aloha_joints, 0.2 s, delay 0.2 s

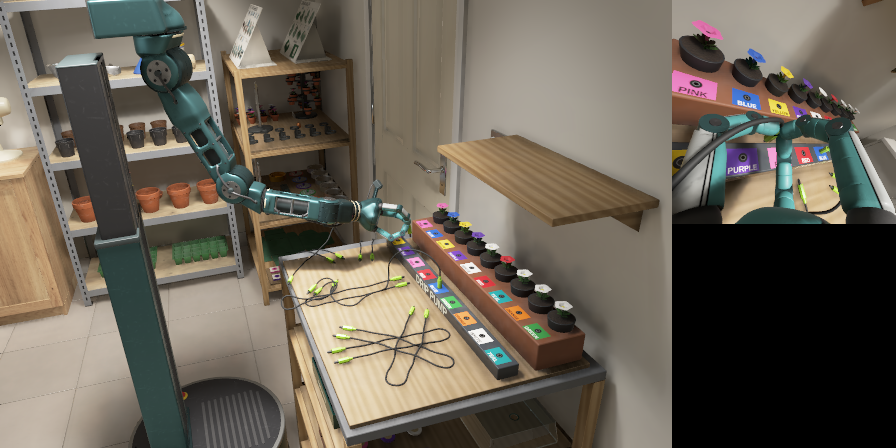R joints 23 17 62 78 -34 7, 663 -202 135, 84 -49 -23, -47 -87 14, 2, tips 0 -15 137, 3 2 136, -9 5 135. Torso joints 812. Base. Camera 75 -1482 808, 25 87 -43, 95 -30 -5
[0.401, 0.303, 1.083, 1.355, -0.588, 0.120, 0.02, 0.000, -0.015, 0.137, 0.003, 0.002, 0.136, -0.009, 0.005, 0.135, 0.812, 0.000, 0.000, 0.000]

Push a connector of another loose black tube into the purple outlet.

[0.383, 0.363, 0.889, 1.594, -0.524, -0.079, 0.00, 0.000, -0.009, 0.133, -0.004, -0.002, 0.131, -0.005, 0.002, 0.132, 0.812, 0.000, 0.000, 0.000]
